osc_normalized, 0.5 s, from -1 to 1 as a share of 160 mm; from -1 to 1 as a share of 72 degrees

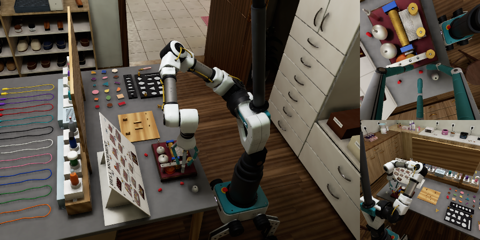R 433 89 93, 1 0 -100, -64 77 -1, 41, tips 0 -27 199, 23 13 199, -24 14 200. Base. Camera 758 982 1228, -23 -71 -67, -96 26 6

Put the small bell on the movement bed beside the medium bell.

[-0.191, 0.382, -0.256, -0.002, 0.010, 0.111, 0.53, 0.000, 0.000, 0.000, 0.000, 0.000, 0.000, 0.000, 0.000, 0.000, 0.000, 0.000, 0.000]
